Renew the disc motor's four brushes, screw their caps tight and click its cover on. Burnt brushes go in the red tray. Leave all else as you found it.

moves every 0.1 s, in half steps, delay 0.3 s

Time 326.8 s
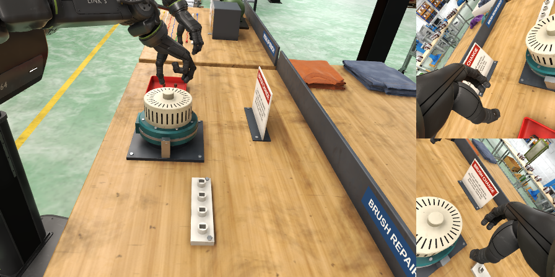C534 R484583425499600501590500543046t513509605i520568605m505569605r492533554l482533549e417533356 L487588502500600500416500554041t513487604i520434605m505434605r491466555l482467549e410554561

R519522413r500501501e485532463
R509532447e493524480
R504528476
hold
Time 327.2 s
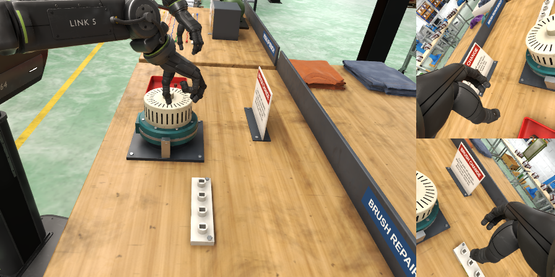C534 R489583404499600500591500542046t513510605i520568605m505568606r492533555l482533550e412538344 L487588502500600500416500554041t513487604i520434605m505434605r491466555l482467549e410554561

hold
hold
hold
hold
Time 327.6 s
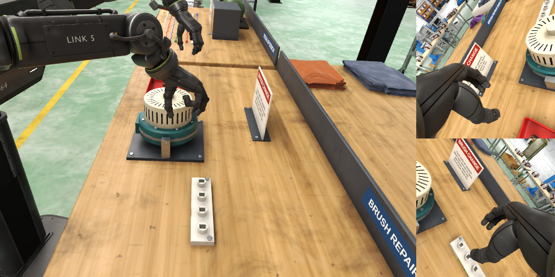C534 R491588397499600500591500542046t513510605i520568605m505568606r492534555l482533550e411541341 L487588502500600500416500554041t513487604i520434605m505434605r491466555l482467549e410554561

hold
R496498498
hold
hold
